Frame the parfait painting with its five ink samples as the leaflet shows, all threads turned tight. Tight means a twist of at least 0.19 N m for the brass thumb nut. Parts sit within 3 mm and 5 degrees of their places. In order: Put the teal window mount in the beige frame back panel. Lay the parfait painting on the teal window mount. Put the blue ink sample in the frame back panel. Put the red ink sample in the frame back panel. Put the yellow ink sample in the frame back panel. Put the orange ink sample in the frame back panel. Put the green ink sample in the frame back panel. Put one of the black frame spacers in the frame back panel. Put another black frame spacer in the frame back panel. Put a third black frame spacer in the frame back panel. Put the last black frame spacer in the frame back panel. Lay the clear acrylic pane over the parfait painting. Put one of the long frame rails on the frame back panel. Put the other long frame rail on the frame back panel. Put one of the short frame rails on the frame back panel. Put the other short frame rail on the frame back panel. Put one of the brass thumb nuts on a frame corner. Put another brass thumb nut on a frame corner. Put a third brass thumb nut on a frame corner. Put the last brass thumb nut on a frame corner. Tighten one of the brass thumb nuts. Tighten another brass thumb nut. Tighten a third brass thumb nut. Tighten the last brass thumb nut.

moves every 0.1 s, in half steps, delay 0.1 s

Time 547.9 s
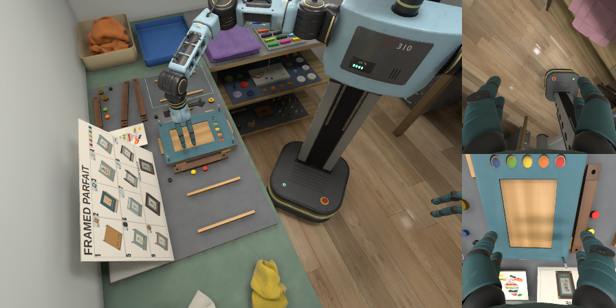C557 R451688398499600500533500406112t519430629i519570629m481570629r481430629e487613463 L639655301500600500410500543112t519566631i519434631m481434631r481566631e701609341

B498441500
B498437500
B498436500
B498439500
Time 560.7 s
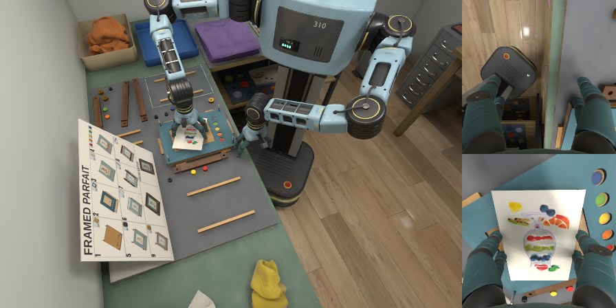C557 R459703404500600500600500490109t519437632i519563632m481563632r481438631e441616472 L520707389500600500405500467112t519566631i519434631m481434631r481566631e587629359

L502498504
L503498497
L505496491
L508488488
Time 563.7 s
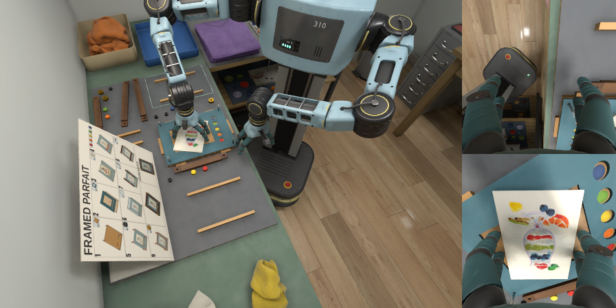C557 R459705404500600500599500489112t519433630i519568630m481567630r481432630e441617471 L521699387500600500405500467112t519566631i519434631m481434631r481566631e589625356

Rm500502499
Rt500499500
Rm500501500
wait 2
R503484501t500489492i500511493m500511493r500488493 L504472500
R503474501500502500500t500475484i500525484m500525484r500475484 L509444496500502500500
R503476501500514500500t500475484i500525484m500525484r500475484 L528410484500506500500
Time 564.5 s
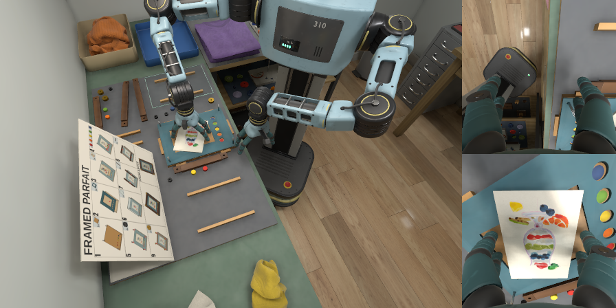C557 R459704404500600500599500489112t519422624i519577625m481577625r481423625e441616472 L521695387499600500405500468112t519566631i519434631m481434631r481566631e590623356

R503488501500530500500m500518487 L550396470497510499500
R504500500500552500500 L578400453495516498500
R504506500500568500500r500497497 L599416437492520497500
R503508501500580500500 L617442427492522497500
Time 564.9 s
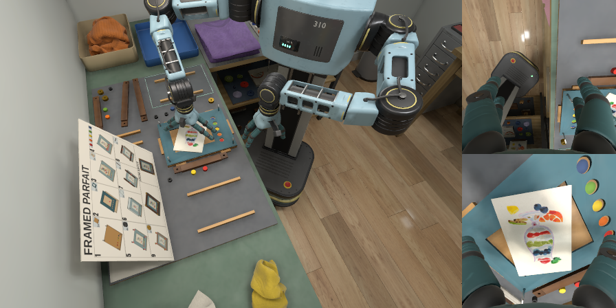C557 R459703404500600500593500464112t519406613i519594613m481595613r481406613e441617472 L532679380499600498403499475112t519566631i519434631m481434631r481566631e602614351

R502508499500586500500 L626462422492524497500
R503510501500586500500 L631480419492526497500
R503508501500582500500e500502494 L633492419492526497500
R503506501500568500500e500500494 L633498419490526498500
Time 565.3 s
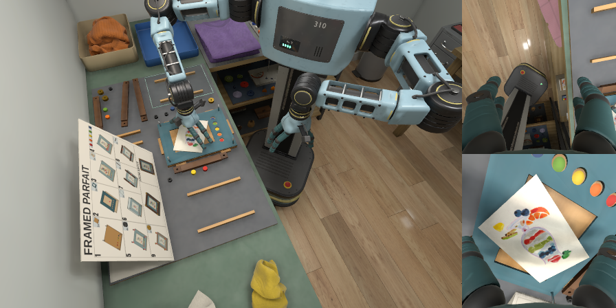C557 R459705404500600500565500424112t519406613i519595613m481595613r481407614e441618472 L554674366499600493401499490112t519566631i519434631m481434631r481566631e627610350

R501504502500550500500 L633500419490526498500
R501502502500530500500 L634500421490528498500
L632502421490526498500
L630504422490526498500
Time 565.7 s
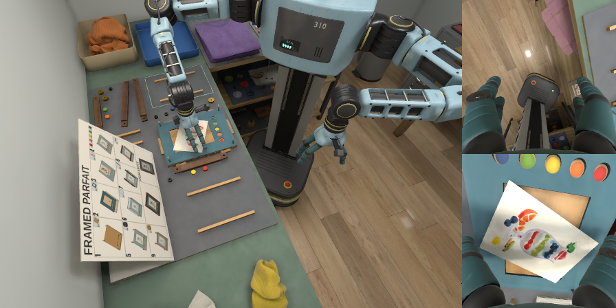C557 R459705404500600500545500411112t519406613i519595613m481595613r481407614e441618471 L576674353498599488400499506112t519566631i519434631m481434631r481566631e653611360

L626504424489526500500
L625506424489526500500
L618508429491524499500
L599514441493518499500
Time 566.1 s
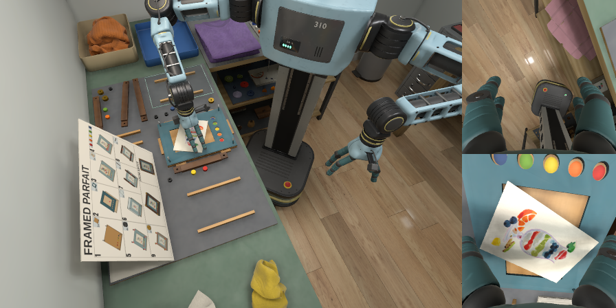C557 R459705404500600500545500411112t519406613i519595613m481595613r481407614e441618471 L597675340495598483402499521112t519566631i519434631m481434631r481566631e671612376

L575518456493514499500
R500500500 L544514475
hold
hold
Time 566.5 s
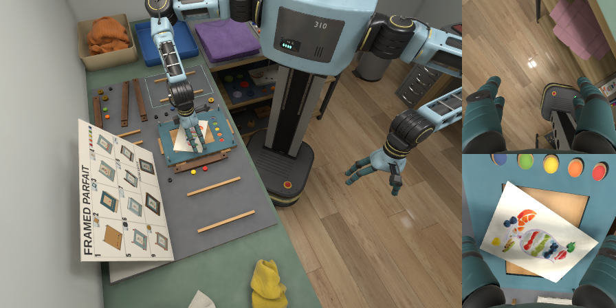C557 R459705404500600500545500411112t519406613i519595613m481595613r481407614e441618471 L607677334494598481404500527112t519566631i519434631m481434631r481566631e675613383

hold
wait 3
R501500502 L498500501
hold
hold
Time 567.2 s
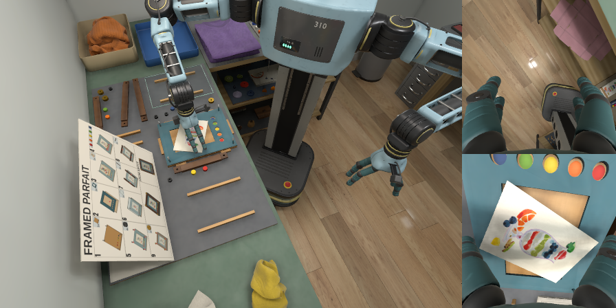C557 R459705404500600500545500411112t519406613i519595613m481595613r481407614e441618471 L606677334495598481404500527112t519566631i519434631m481434631r481566631e675613382

L499498503
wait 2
R500502504
R498508505
R498514505
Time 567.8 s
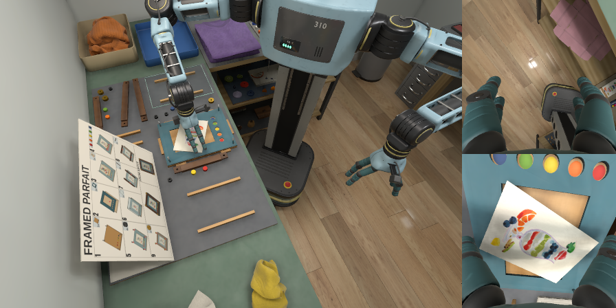C557 R459706404500600500545500411112t519406613i519595613m481595613r481407614e441618471 L606677334495598481404500527112t519566631i519434631m481434631r481566631e675613382

R499520503
R500518500
R500514500500504500500
R501506502501530502500
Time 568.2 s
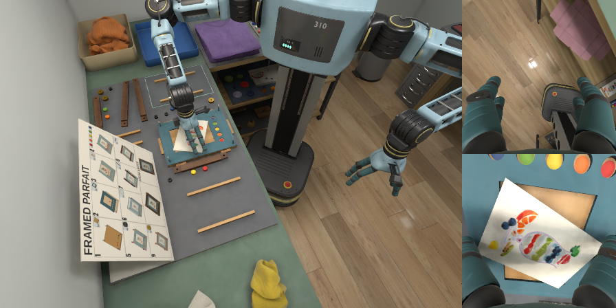C557 R459709404500600500545500411112t519406613i519595613m481595613r481407614e441619470 L606677334495598481404500527112t519566631i519434631m481434631r481566631e675613382

R501502502501558502500
R503500501498580501500
R503500501498590501500e499496498
R501500502500594500500
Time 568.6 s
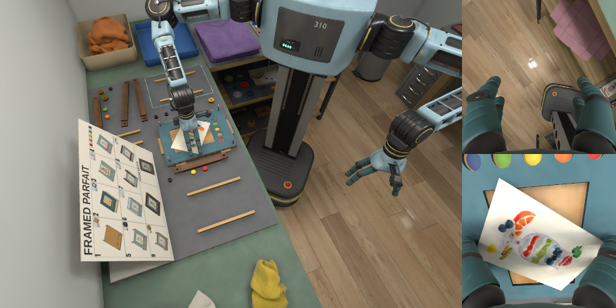C557 R459709404500600500513500401112t519406613i519595613m481595613r481407614e441619470 L606677334495598481404500527112t519566631i519434631m481434631r481566631e675613382

R500498500500594500500
R500498500500586500500r500498498
R501500502500574500500
R501500502500550500500r500499499
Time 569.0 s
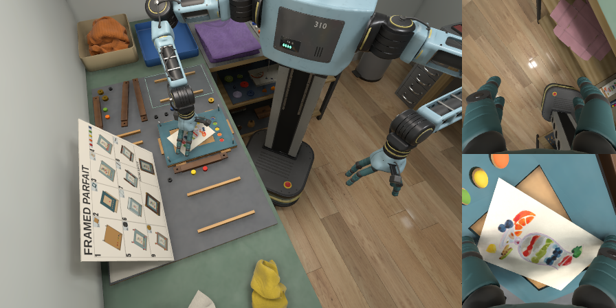C557 R459709404500600500461500408112t519406613i519595613m481595613r481407614e441619470 L606677334495598481404500527112t519566631i519434631m481434631r481566631e675613382

hold
hold
Rr500499499
hold
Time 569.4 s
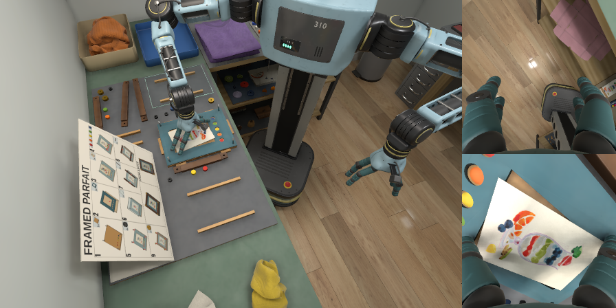C557 R459709404500600501446500416112t519406613i519595613m481595613r481406613e442620470 L606677334495598481404500527112t519566631i519434631m481434631r481566631e675613382

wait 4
R501500502500504500500
R502500504500508500500
R502498504500512500500
R501498502501514502500
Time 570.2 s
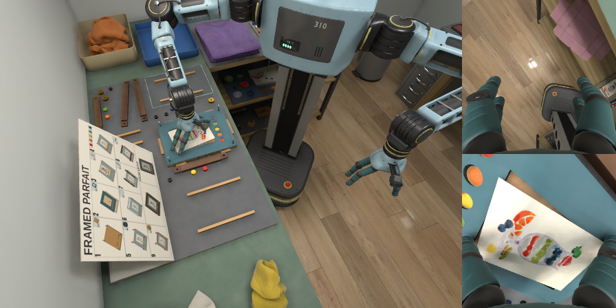C557 R459709404500600501444500417112t519406613i519595613m481595613r481406613e442620470 L606677334495598481404500527112t519566631i519434631m481434631r481566631e675613382

R501498502500514500500
R501500502500514500500
R501500502500514500500
R501500502500512500500
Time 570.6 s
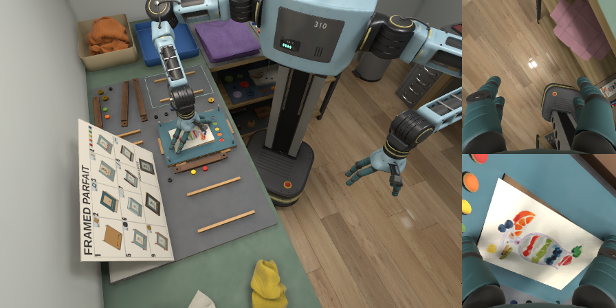C557 R459709404500600501438500422112t519406613i519595613m481595613r481406613e442620470 L606677334495598481404500527112t519566631i519434631m481434631r481566631e675613382

R501500502500508500500
R501498502
R501494502500498500500
R501486502500494500500
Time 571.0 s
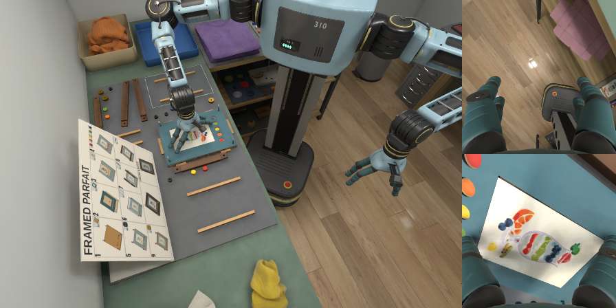C557 R459709404500600501434500425112t519406613i519595613m481595613r481406613e442620470 L606677334495598481404500527112t519566631i519434631m481434631r481566631e675613382

R501474502
R501464502500496500500
R500458500
R501462502
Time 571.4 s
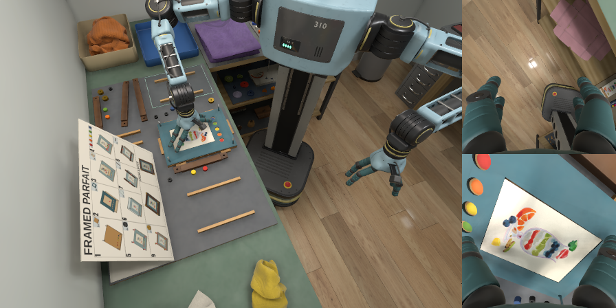C557 R459705404500600501436500423112t519406613i519595613m481595613r481406613e441618472 L606677334495598481404500527112t519566631i519434631m481434631r481566631e675613382

R501472502
R501484502
hold
hold
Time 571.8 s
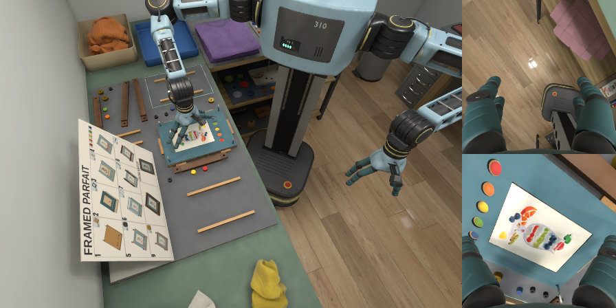C557 R459700404500600501436501423112t519406613i519595613m481595613r481406613e441617473 L606677334495598481404500527112t519566631i519434631m481434631r481566631e675613382

hold
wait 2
R491484515496506495500t500513509i500486509m500486509r500513509 Lt500488500i500512500m500512500r500488500
R479468533490514491500
R458462565480528482500r500513508 Lt500489500i500511500m500511500r500489500
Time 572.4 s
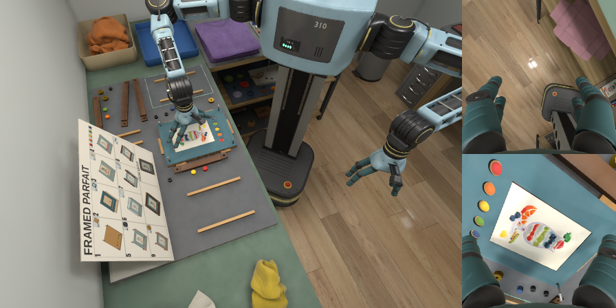C557 R458698406502600499434500425112t519415620i519586619m481586619r481414619e442617477 L606677334495598481404500527099t519557632i519442632m481442632r481558632e675613382

R441468594472540475500t500510506i500489507m500490506r500511507 Lt500489499i500510499m500510499r500490499
R429478616464548470500t500509506i500489507m500489507r500510506 Lt500489500i500511500m500511500r500489500
R423488623460552471500t500508505i500488507m500489507r500513508e587480667 Lt500489500i500511500m500511500r500489500e498500496
R425500622457550475500t500515506i500487506m500487507r500513506 Lt500488500i500512500m500512500r500489500
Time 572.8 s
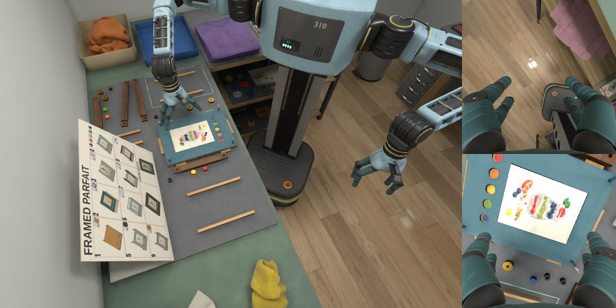C557 R447694423515596478417500444112t519425626i519574627m481574626r481426626e451612505 L606677334495598481404500527075t519545631i519453631m481453631r481546631e675613382

R431510611458548478500t500515505i500488505m500488505r500512505 Lt500495500i500511500m500511500r500490500
R446524589468538485500t500512503i500490503m500488503r500511502 Lt500495500i500504500m500504500r500496500
R463530561479526491500t500512501i500487501m500490501r500514501 Li500504500m500504500r500495500
R482526534t500512500i500487500m500487500r500513500 Lt500496500i500504500m500504500r500496500
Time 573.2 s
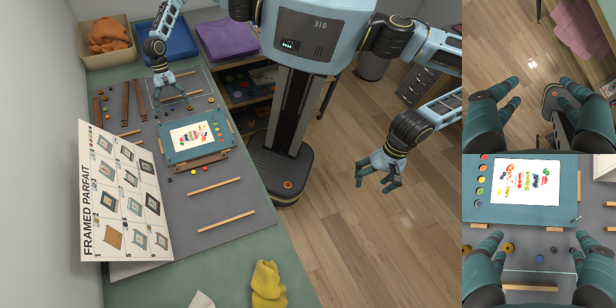C557 R437697438517588455406500465103t519441631i519561631m481561631r481440631e463612520 L606677334495598481404500527060t519538631i519462631m481462631r481539631e675613382

R493514514496506500500t500512500i500488500m500488500r500512500 Lt500498500i500502500m500502500r500497500
Rt500512500i500488500m500488500r500512500 Lt500496499i500505499m500505499r500495499
Rt500512500i500488500m500488500r500512500 Lt500501500i500500499m500500499r500500499
R503498501t500512500i500488500m500488500r500512500 Lt500501500r500501500
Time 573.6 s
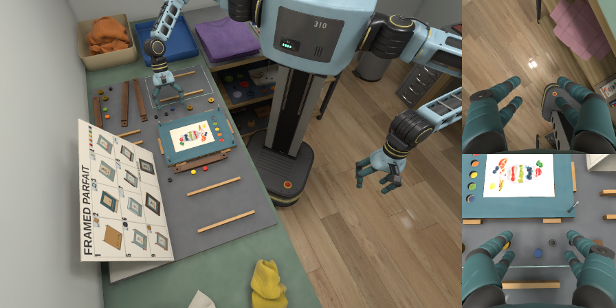C557 R436698440516587453405499468074t519456631i519546631m481547631r481455631e464612521 L606677334495598481404500527052t519534631i519466631m481466631r481534631e675613382

Rt500511500i500488500m500488500r500512500 Li500498500m500498500r500502500
Rt500505500i500495500m500489500r500505500
Rt500504500i500495500m500495500r500505500
Rt500501500i500499500m500499500r500501500
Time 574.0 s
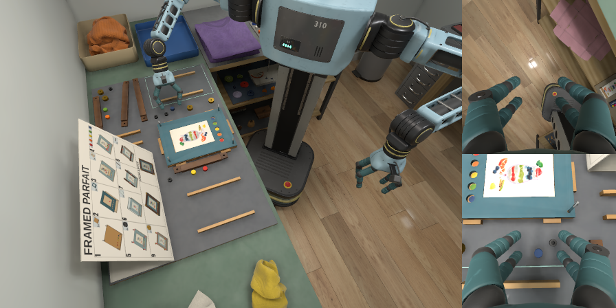C557 R436698440516587453405499468054t519466631i519537631m481535631r481464631e464612521 L606677334495598481404500527056t519536631i519464631m481464631r481536631e675613382

Rt500504499i500494499m500496499r500506499
Rt500501500i500497500m500498500r500502500
Rt500504500i500495500m500494500r500505500
Rt500499500i500499500m500499500r500500501
Rt500499500
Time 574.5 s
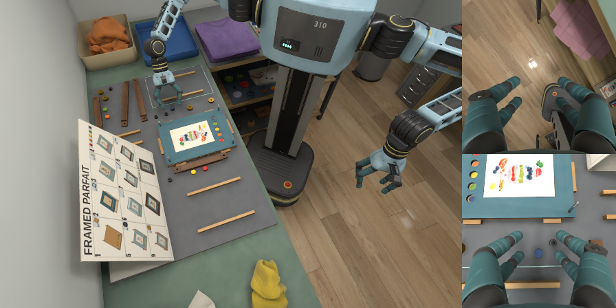C557 R436698440516587453405499468047t519469631i519533631m481532631r481468631e464612521 L606677334495598481404500527056t519536631i519464631m481464631r481536631e675613382

Rr500499500
Rm500501500
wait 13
R502516504499498498500t500505500i500495500m500495500r500505500
R502532504
R502540504t500505500r500505500
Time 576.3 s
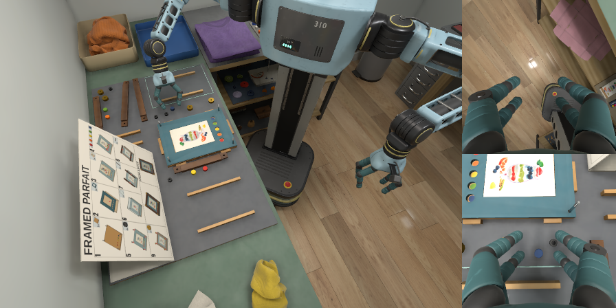C557 R436701440517587453406500467043t519471631i519530631m481530631r481470631e463613520 L606677334495598481404500527056t519536631i519464631m481464631r481536631e675613382

R501536502t500505500i500495500m500495500r500505500
R501524502t500505500i500495500m500495500r500505500
Rt500505500i500495500m500495500r500505500
R503504501t500505500i500495500m500495500r500505500
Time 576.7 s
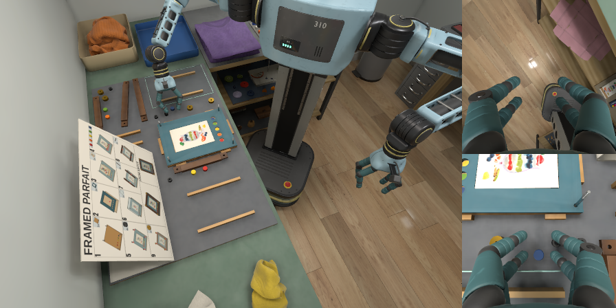C557 R436706440517586453406500467032t519476631i519525631m481525631r481475631e461614518 L606677334495598481404500527056t519536631i519464631m481464631r481536631e675613382

Rt500505500i500495500m500495500r500505500
Rt500505500i500495500m500496500r500505500
Rt500505500i500496500m500496500r500505500
Rt500505500i500496500m500496500r500505500
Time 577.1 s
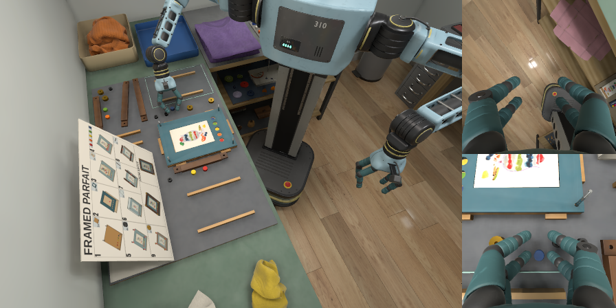C557 R436706440517586453406500467021t519482631i519520631m481520631r481481631e461614518 L606677334495598481404500527056t519536631i519464631m481464631r481536631e675613382

Rt500505500i500496500m500496500r500505500
Rt500505500i500496500m500496500r500505500
Rt500505500i500496500m500496500r500505500
Rt500505500i500496500m500501500r500501500
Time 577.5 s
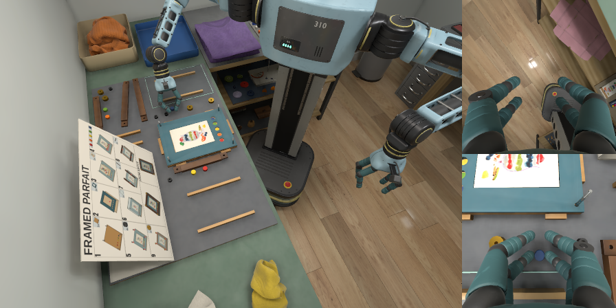C557 R436706440517586453406500467011t519488631i519515631m481517631r481485632e461614518 L606677334495598481404500527056t519536631i519464631m481464631r481536631e675613382

Rt500505500i500496500m500501500
Rt500505500i500496500
Rt500505500i500496500
Ri500496500
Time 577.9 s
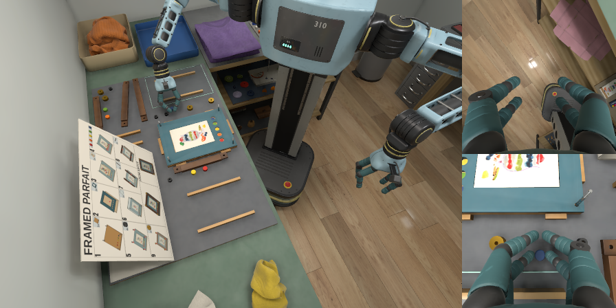C557 R436706440517586453406500467001t519494631i519511631m481518631r481485632e461614518 L606677334495598481404500527056t519536631i519464631m481464631r481536631e675613382

Rt500501500i500499500m500497499r500503499
Rt500503498i500495498m500492498r500508497
Rt500506496i500490495m500488496r500513495
Rt500507496i500489494m500486495r500514494
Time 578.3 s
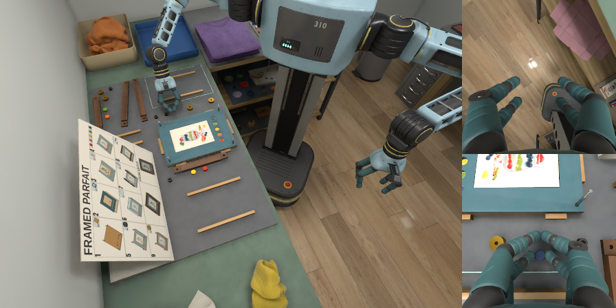C557 R436706440517586453406500467000t519496630i519509630m481516631r481486631e461614518 L606677334495598481404500527056t519536631i519464631m481464631r481536631e675613382

Rt500501499i500497498m500494498r500506498
R501498502i500499499m500496498r500505498
R501488502t500499500m500496499
R503474501e510500509
R514462496500492500500t500501500e514498514
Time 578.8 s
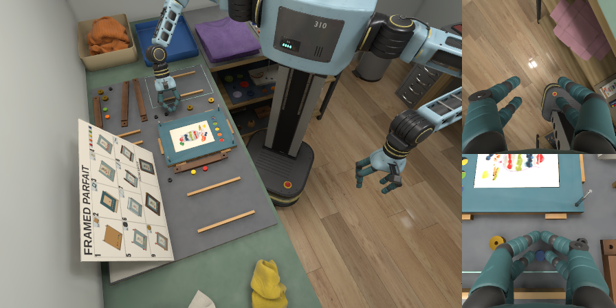C557 R436706440517586453406500467000t519496630i519509630m481517631r481487631e461614518 L606677334495598481404500527056t519536631i519464631m481464631r481536631e675613382

R532454489500482500500t500502499i500497499m500494498r500506498e514498514
R567460479500462500500t500505498i500492497m500489496r500511496
R601468467500444500500t500505498i500491497m500488496
R626480459500428500500t500501500i500498500m500495499r500504499
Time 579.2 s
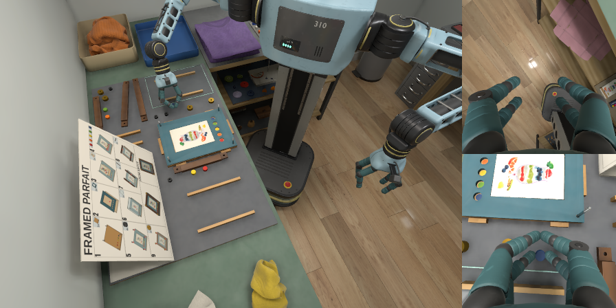C557 R443698438523587455411500455000t519496630i519508630m481517631r481487631e463613520 L606677334495598481404500527056t519536631i519464631m481464631r481536631e675613382

R638490456499422498500
R638498456499420498500
R634502457499422498500i500498499m500495498r500505498
R614506466499434498500
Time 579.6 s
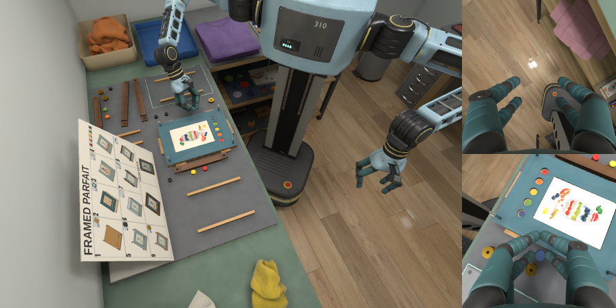C557 R466697431540587470439500421000t519495630i519509630m481517631r481487631e456612512 L606677334495598481404500527056t519536631i519464631m481464631r481536631e675613382

R589508474499450498500
R555508486499470498500
R526504496500484500500
hold
